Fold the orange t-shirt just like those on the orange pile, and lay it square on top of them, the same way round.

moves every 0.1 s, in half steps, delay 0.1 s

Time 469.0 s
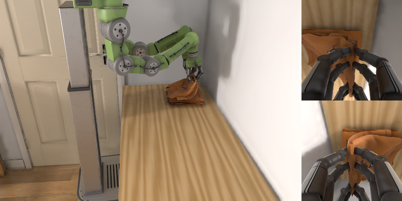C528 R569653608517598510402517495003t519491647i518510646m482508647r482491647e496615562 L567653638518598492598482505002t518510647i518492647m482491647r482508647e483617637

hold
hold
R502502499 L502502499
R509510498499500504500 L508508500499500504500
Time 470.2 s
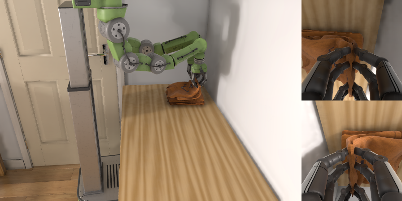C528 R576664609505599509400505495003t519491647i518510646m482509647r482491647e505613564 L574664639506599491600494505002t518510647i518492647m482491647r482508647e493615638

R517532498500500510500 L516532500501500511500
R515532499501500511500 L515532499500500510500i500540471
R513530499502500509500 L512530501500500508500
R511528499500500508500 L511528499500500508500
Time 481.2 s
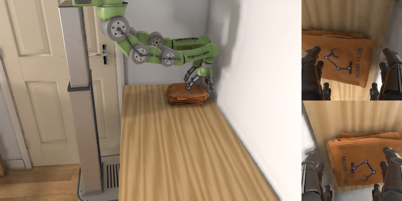C528 R579671608485599508401486495126t519426647i518574647m482574647r482426647e519605568 L578671638486599491599514505126t518574647i518426647m482426647r482574647e509603639

R494532499 L494532499
R494524499 L496526499
R492522498 L492524498
R490518498 L490516498
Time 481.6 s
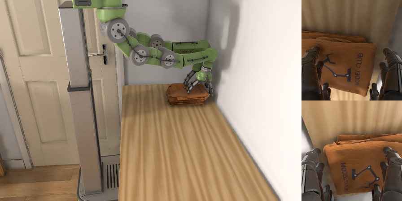C528 R578677608485599508401486495126t519426647i518574647m482574647r482426647e519607568 L577677638486599491599514505126t518574647i518426647m482426647r482574647e509606639

R492508498 L490508498
hold
hold
hold
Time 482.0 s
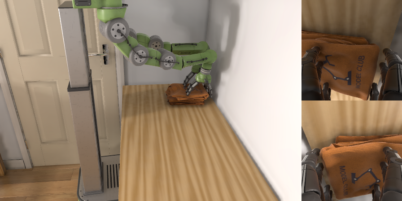C528 R578679608485599508401486495126t519426647i518574647m482574647r482426647e518608568 L576679638486599491599514505126t518574647i518426647m482426647r482574647e508608639

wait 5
R494500499 L494498501
R492502498 L490500500500498500500
R490502498 L488500497
R490500498500498500500 L490500498
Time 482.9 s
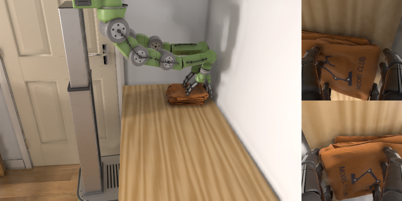C528 R577680608485599508401486495126t519426647i518574647m482574647r482426647e517609567 L575679638486599491599514505126t518574647i518426647m482426647r482574647e507608639

R488500497 L488500497
R488500497 L488500497500498500500
R488500497 L488500497
R488498497 L488500499
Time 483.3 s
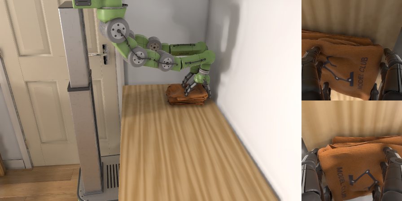C528 R575680607485599508401486494126t519426647i518574647m482574647r482426647e516610567 L573680638487599490599514506126t518574647i518426647m482426647r482574647e505610638

R489498495 L488498499
R487500495 L486498497
R488498497 L487498495
R486500497 L488500497
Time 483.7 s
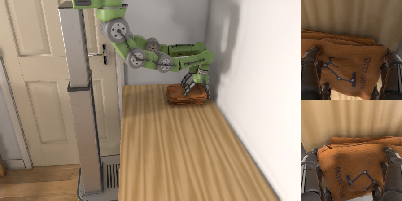C528 R573680607485599508401486494126t519426647i518574647m482574647r482426647e514612566 L571680638487599491599514506126t518574647i518426647m482426647r482574647e503611638

R490498498 L488498497
R489498495 L488498497
R489498495 L488498497
R488498497 L488500497
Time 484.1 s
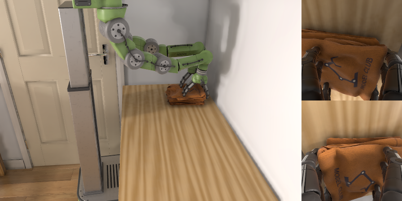C528 R571680606485599508401486494126t519426647i518574647m482574647r482426647e512614565 L570680637487599490599514506126t518574647i518426647m482426647r482574647e501612638

R490500498 L491500496
R493500496r500501500 L493498496r500499500
R495500497 L492498498
Rr500501500
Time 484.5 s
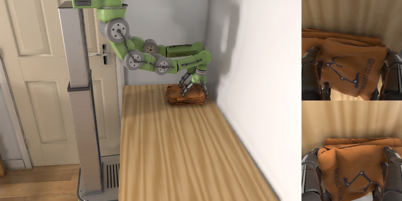C528 R570680606486599508401486494126t519426647i518574647m482574647r482425646e510615565 L568680637487599490599514506126t518574647i518426647m482426647r482575647e499613638

R496498499r500501500
Lr500498500
Rt499500499r500502500
Lt501499500
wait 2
Rt500500501r500501501
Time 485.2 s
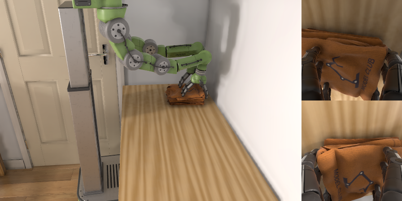C528 R570680606485599508401486494126t518426646i518574647m482574647r482426646e510615565 L568680637487599490599514506126t519574647i518426647m482426647r482574646e499613638

Lr500499501
R500496498 L500496500t499500500
R504492499 L504492499
R508488500500500502500 L510490500500502502500
R514486501 L515488499
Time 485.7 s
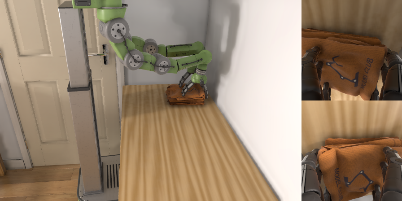C528 R571679606485599508401486494126t518426647i518574647m482574647r482426647e511614565 L569679637486599490599514506126t518574647i518426647m482426647r482574647e500613638

R518486502r500499500 L518488500r500501500
R522488501r500499500 L520490501
R520488501 L522486503
R520482503 L520480503
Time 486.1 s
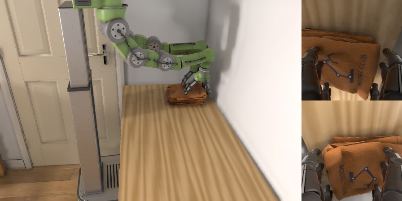C528 R575677607484598507401485494126t518426647i518574647m482574647r482426647e515610566 L573677637485598490599515505126t518574647i518426647m482426647r482574647e505609638

R514474503501502496500 L514474503501500496500
R508468502 L506468501501500494500
R498466500501500494500 L498464500501500494500
R496460499502498492500 L496462499499500494500
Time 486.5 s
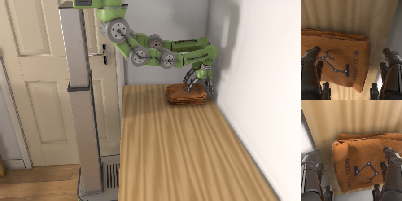C528 R578672608486599508401486495126t518426647i518574647m482574647r482426647e518607567 L577672638488599491599513505126t518574647i518426647m482426647r482574647e507606638

R492462498499500494500 L494462499499500494500
R492460498499500494500 L492462500499500494500
R490462500499500494500 L490460500501500494500
R487462501499500494500 L485462501501500494500
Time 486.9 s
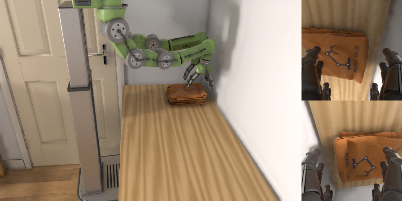C528 R577663608492599508400493495126t518426647i518574647m482574647r482426647e513608566 L576663638493599491600507505126t518574647i518426647m482426647r482574647e502606638

R484462500499500494500 L484462500499500494500
R482460500501500494500 L482462500499500494500
R482462500501500494500 L482462500499500494500
R482464500499500494500 L482464500501500496500
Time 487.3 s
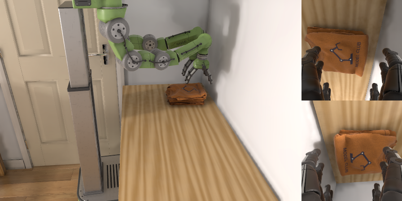C528 R575656608497600509400497495126t518426647i518574647m482574647r482426647e510608565 L573656638498600491600502506126t518574647i518426647m482426647r482574647e498606638

R482466498499500496500 L481466502501500496500
R480468497499500496500 L479466501501500496500
R478468497 L477468503499500496500
R476470496501500496500 L477470503
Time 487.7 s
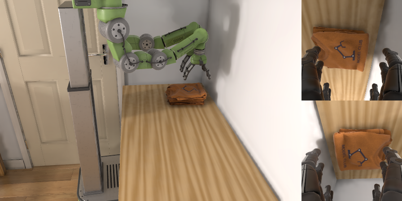C528 R570648608501600509400502495126t518426647i518574647m482574647r482426647e505607565 L569648639503600491600498506126t518574647i518426647m482426647r482574647e492605638

R477472494501500496500 L477474503500500498500
R477476492499500496500 L477476503501500496500
R479478495 L477478501
R479480495500500498500 L479478501500502498500
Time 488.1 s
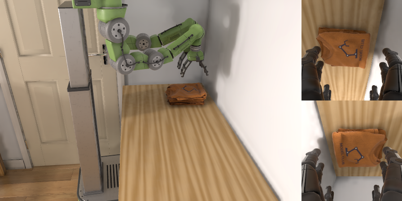C528 R566643607505599509400505495126t518426647i518574647m482574647r482426647e501607563 L564643640505600492600495506126t518574647i518426647m482426647r482574647e487604638

R479482495500500498500 L479482503500502498500
R481484493 L481484502500500498500
R483486494500500498500 L483486502500500498500
R485488494 L485488501
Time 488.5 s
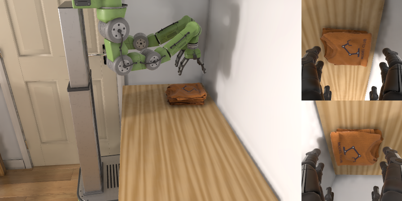C528 R562639606506599510400507495126t518426647i518574647m482574647r482426647e498607562 L561639640507599492600493505126t518574647i518426647m482426647r482574647e484603638

R488492497 L488492499
R494496499498500500500 L494496501500500500500
hold
hold
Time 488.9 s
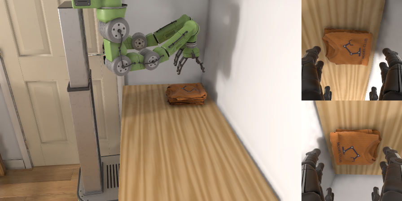C528 R561638605507599509400507495126t518426647i518574647m482574647r482426647e497607561 L559639640507599492600493505126t518574647i518426647m482426647r482574647e483603638

Rt501501500i500499500r500501500 Lt500499500i500501500r500499500
R502504500t501507500i500494500m500494500r500507500 L501502496t500494500i500506500m500506500r500493500
R506508501t500512500i500488500m500488500r500512500 L505508495t500488500i500512500m500512500r500488500
R510510500501500502500t500511500i500489500r500511500 L512512495t500489500i500511500r500489500
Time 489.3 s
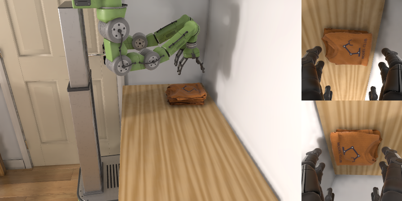C528 R562639606507599509400507495120t519432647i518568647m482568647r482433647e497607562 L560639640507599492600493505120t518568647i518432647m482432647r482567647e483604638

R512514501t500509499i500490499m500490499r500511499 L514514495500500502500t500491500i500510499m500510499r500490499
R514516503500500502500t500506499i500490499m500490499r500511499 L514514495t500494499i500510499m500510499r500490499
R514516503t500505500i500489500m500489500r500511500 L514516495500500502500t500495500i500511500m500511500r500489500
R514518503500500502500t500505500i500488500m500488500r500512500 L514518493t500495500i500512500m500511500r500488500
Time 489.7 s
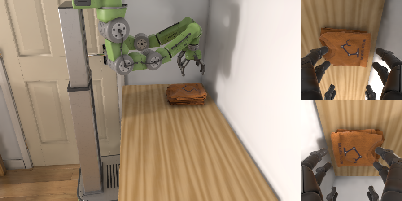C528 R565642606505600509400505495098t518442646i518556647m482556646r482445646e500607563 L563642640506599492600494505098t518558647i518444646m482444647r482556646e486604638

R514520501501500502500t500507500i500488500m500487500r500513500 L514518495500498502500t500493500i500513500m500512500r500488500
R514522501t500508500i500488500m500488500r500512500 L514522495t500492500i500512500m500511500r500488500
R514524501t500509500i500488500m500488500r500512500 L514522493500500502500t500492500i500512500m500512500r500488500
R514524501500500502500t500509500i500495500m500495500r500505500 L514524495t500492500i500505500m500510500r500495500
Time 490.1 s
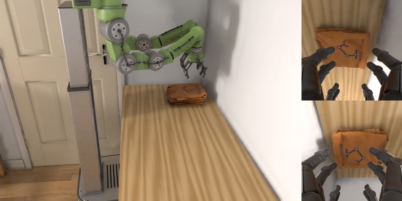C528 R569648607503600509400504495074t518451647i518541647m482540647r482460647e503609564 L567648638504600491600497505073t518548647i518460647m482458647r482540647e490606638

R512524501t500509500i500495500m500495500r500505500 L513526497t500492500i500505500m500505500r500495500
R510528500501500502500t500509500i500496500m500496500r500503500 L511526497500500502500t500491500i500504500m500504500r500496500
R508528500501500502500t500501500i500499500m500499500r500501500 L509528496t500494500i500501500m500501500r500499500
R509528498t500507499i500487498m500487498r500513498 L507528498t500493499i500512498m500514498r500488498
